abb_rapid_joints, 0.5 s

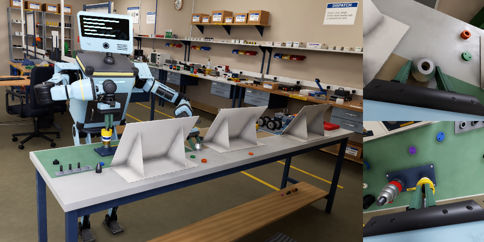R joints 106 37 -78 111 -93 99 71, 453 -146 983, 1 1 -100, 4 -100 -1, 10. L joints 70 57 -63 100 -152 59 64, 602 372 836, 67 13 -73, 20 -98 0, 57. Torso joints 435. Base. Camera 1902 -776 1438, -77 59 -25, 59 80 9
T_ROB_R: MoveAbsJ [106.4,37.1,-77.6,111.3,-92.7,99.0,70.8], vmax, fine, tool0;
T_ROB_R: g_MoveTo 9.7;
T_ROB_L: MoveAbsJ [69.7,56.9,-63.4,100.3,-152.2,58.9,64.0], vmax, fine, tool0;
T_ROB_L: g_MoveTo 57.4;
Set_torso [435.1];
Set_base [0.0,0.0,0.0];

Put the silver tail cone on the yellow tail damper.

T_ROB_R: MoveAbsJ [104.9,37.3,-78.4,111.6,-94.4,97.8,70.7], vmax, fine, tool0;
T_ROB_R: g_MoveTo 0.0;
T_ROB_L: MoveAbsJ [71.6,57.9,-62.1,104.4,-149.4,62.2,62.4], vmax, fine, tool0;
T_ROB_L: g_MoveTo 47.4;
Set_base [-0.1,0.0,0.0];
